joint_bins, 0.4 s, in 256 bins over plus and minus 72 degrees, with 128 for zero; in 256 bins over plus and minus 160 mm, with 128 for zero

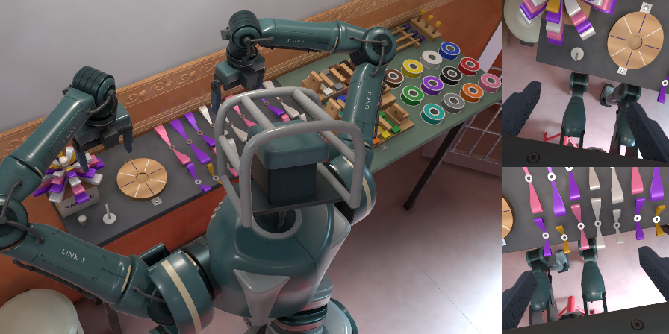R joints 135 45 -106 108 -55 97 -119, 375 -180 1030, 0 0 -100, 0 -100 0, 110. L joints 132 40 -104 105 -56 96 -119, 391 158 1025, 0 0 -100, -2 -100 0, 92. Torso joints 253. Base. Camera -297 423 1943, 42 -44 -79, -61 -78 11

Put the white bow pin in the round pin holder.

128 128 128 128 128 128 128 255 115 137 117 144 110 110 127 90 128 128 128 128
